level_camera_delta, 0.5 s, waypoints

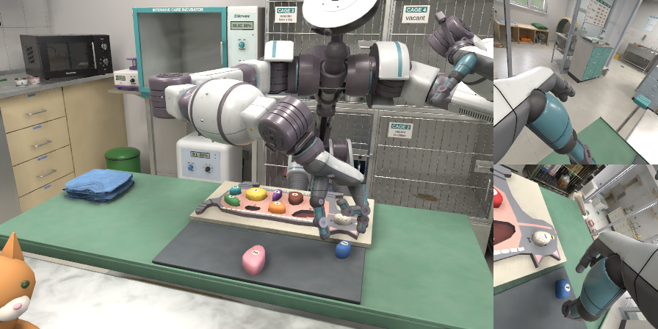R 202 403 751, 10 95 -31, 96 0 29, 40, tips 21 16 153, 22 99 154, 9 55 93. L 498 162 892, -49 66 -57, -73 5 69, 119, tips 21 13 152, 30 -130 154, 6 -130 154. Camera 473, 0 33 94, 100 0 0

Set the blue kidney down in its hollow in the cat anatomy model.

R501503497499500500499t500501500i500499500m500500500 L500500500500500500500
